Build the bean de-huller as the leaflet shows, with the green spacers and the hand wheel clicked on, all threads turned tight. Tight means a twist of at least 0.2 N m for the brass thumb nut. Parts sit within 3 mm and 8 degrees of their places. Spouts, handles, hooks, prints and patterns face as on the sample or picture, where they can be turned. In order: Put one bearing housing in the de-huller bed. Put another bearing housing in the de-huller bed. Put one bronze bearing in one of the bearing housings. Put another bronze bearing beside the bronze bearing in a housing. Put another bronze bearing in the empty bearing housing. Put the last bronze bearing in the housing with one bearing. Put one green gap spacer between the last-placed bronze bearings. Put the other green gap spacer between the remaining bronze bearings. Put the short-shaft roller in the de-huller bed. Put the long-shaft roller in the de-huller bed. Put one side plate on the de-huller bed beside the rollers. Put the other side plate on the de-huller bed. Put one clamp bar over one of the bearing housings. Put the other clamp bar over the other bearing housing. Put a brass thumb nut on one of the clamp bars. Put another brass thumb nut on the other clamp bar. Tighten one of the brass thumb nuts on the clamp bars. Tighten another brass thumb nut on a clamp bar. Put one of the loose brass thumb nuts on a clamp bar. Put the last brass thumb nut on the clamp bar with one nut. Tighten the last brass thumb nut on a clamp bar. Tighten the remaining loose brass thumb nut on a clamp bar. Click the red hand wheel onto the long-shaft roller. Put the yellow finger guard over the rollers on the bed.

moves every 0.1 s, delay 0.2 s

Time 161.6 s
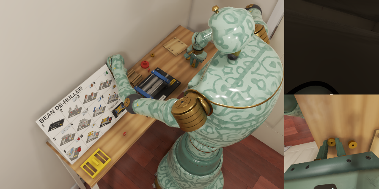C556 R578818516500600501424499565024e641733530 L466819473500600500564499577023e492755406

L501499500
R501499500
hold
hold
R497487497500493500500 L503486498
R492475493500484500500 L508473496500499500500
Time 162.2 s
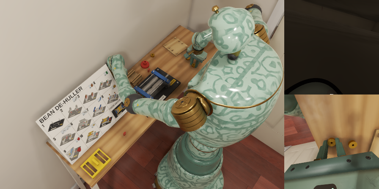C556 R578818516500600501424500565024e641733530 L466819473500600500564500577023e492755406

R481470482500473500500 L521463491
R471472472500464500500 L535460486499499500500
R467477469500460500500 L543464482
R466483468500459500500 L545471481
R467486468500459500500 L538485484
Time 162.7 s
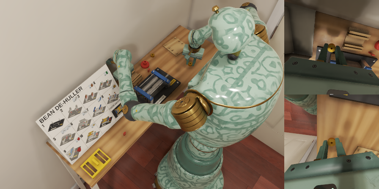C556 R569806507500600501403500526024e635732532 L477803469499600501563500578023e490758399

R467486469500459500500 L527497489499499499500
R467486468500459500500 L514502494
R466487467500459500500
R464487465500459500500 L501500499
R465489466499461500500
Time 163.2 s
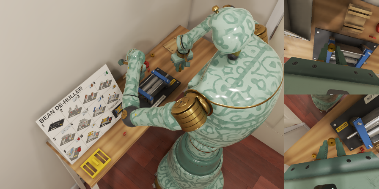C556 R553799492500600501409501458024e611736532 L491798463500600500562500578023e489760393

R472497472499469501500
R481505480499479501500
R491506490500490501500
hold
R500500500500500500500
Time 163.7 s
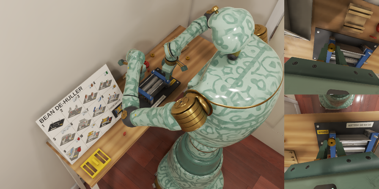C556 R536797477501600500453501412024e589738525 L492798463500600500562500578023e489760393

hold
hold
R500502500 L500501500
R500504500 L500503500
R501505500 L501504500
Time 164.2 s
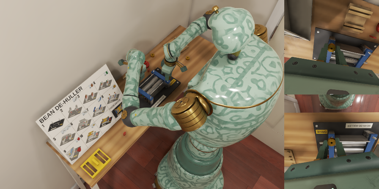C556 R536797476500600501453501412024e588739524 L492798463500600500562500578023e489760393

R501505500 L501504500
R500505500 L500505500
R500505500 L500505500
R500504500 L500504499
R500503500 L501503499
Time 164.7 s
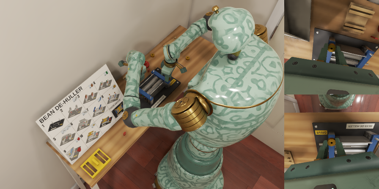C556 R536800477500600500453501412024e589741524 L491801463500600500562500578023e490762392

R500502500 L500502500
L500501500500501500500
hold
hold
R501500500500511500500 L500501499500511500500
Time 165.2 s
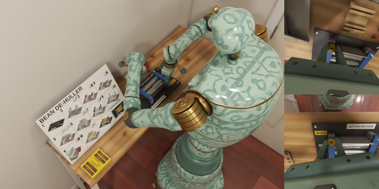C556 R536802477500600501453501412023e589742523 L492802463500600500563500578023e491762392

R501500500500525500500 L500501499500525500500
R501500500500540500500 L500501499500540500500
R501500500500551500500 L500501499500551500500e503503500
R501500500500556500500 L500501499500556500500
R500500500500556500500e498498500 L500501499500557500500
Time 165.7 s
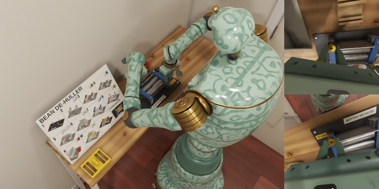C556 R536802477500600501420501440023e589741524 L492802463500600500590500544023e491762392

R500500499500557500500 L500501499501558500500
R500500499500556500500 L500501499501557500500
R500500499500556500500 L500501499500557501500e503502500
R499500499500556500500 L500501499500557501500
R499500499500556500500 L499501500500556500500e503502501
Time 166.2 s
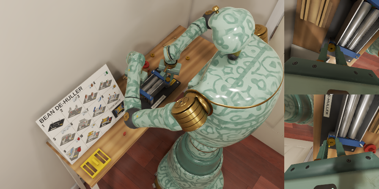C556 R536802477500600501408500539023e588739524 L492802463501600501583500444023e491763392

R499500500500557500500 L499501500500557500500
R499500500500556500500 L499501500500557500500
R499500500500557500500e499499500 L499501500500557500500e503502500
R499500500500557500500 L499501500501556500500
R499500500500556500500 L499501500501556500500
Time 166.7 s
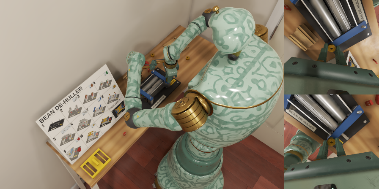C556 R536802477501600501487499599023e586736525 L492802463501600500493500400023e492763392

R499500500500556500500 L499501500501557501500e502502500
R499500501501557500500 L499501500501557501500
R499500501501557500500 L499501500500557500500e503502500
R499500501501552500500 L499500500500552500500
R499500501500533500500 L500500501500533500500
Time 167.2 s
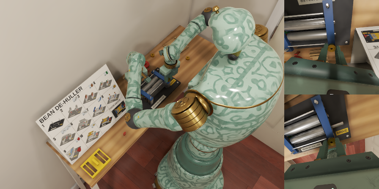C556 R536802476501600501580499560023e586734525 L492802463500600500410500456023e493764392

hold
hold
hold
R499500502501497500510 L500501501500497500510
R499500502501491500508 L500501501500491500508
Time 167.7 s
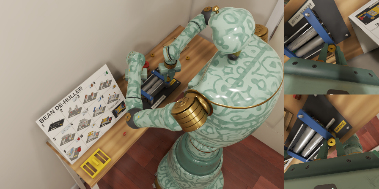C556 R536802476501600500597499525023e585733525 L492802463500600500400500494023e493764393

R500500500500472500500 L500500501500473500500
R501500499499454500500 L500499499500455500500e501501499
R501500499500445500500e504507499 L500499499500445500500
R501500500500444500500 L501500500500443500500
R500500500500444500500 L500500500500443501500
